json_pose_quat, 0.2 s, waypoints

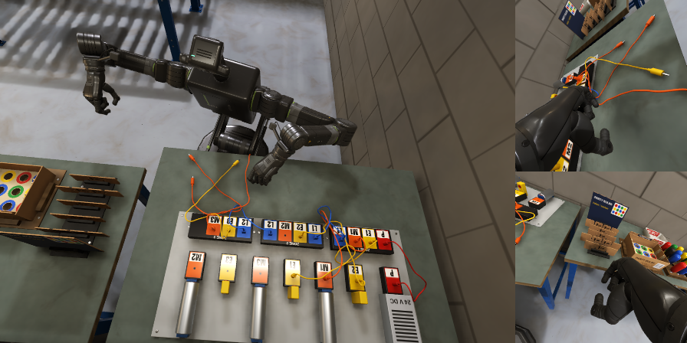R 421 -320 985, 0 26 -97, 100 0 0, 12, tips 18 27 106, 17 66 108, 7 43 74, -10 40 66, -21 39 59. L 450 307 893, 11 12 -99, -74 67 0, 30, tips 16 -16 107, 16 -78 108, 6 -44 74, -10 -40 66, -22 -39 59. Base. Camera 878 362 1742, -47 -9 -88, -33 94 8
{"right": {"position": [0.421, -0.320, 0.985], "rotation": [0.091, -0.702, -0.700, -0.093], "gripper": 0.012, "thumb": [0.018, 0.027, 0.106], "index": [0.017, 0.066, 0.108], "middle": [0.007, 0.043, 0.074], "ring": [-0.010, 0.040, 0.066], "little": [-0.021, 0.039, 0.059]}, "left": {"position": [0.450, 0.307, 0.893], "rotation": [0.076, -0.402, 0.912, 0.034], "gripper": 0.030, "thumb": [0.016, -0.016, 0.107], "index": [0.016, -0.078, 0.108], "middle": [0.006, -0.044, 0.074], "ring": [-0.010, -0.040, 0.066], "little": [-0.022, -0.039, 0.059]}, "base": [0.000, 0.000, 0.000]}

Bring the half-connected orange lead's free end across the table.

{"right": {"gripper": 0.013, "thumb": [0.017, 0.027, 0.106], "index": [0.017, 0.067, 0.108]}, "left": {"gripper": 0.031, "thumb": [0.017, -0.015, 0.109], "index": [0.016, -0.080, 0.111], "middle": [0.006, -0.044, 0.075]}}
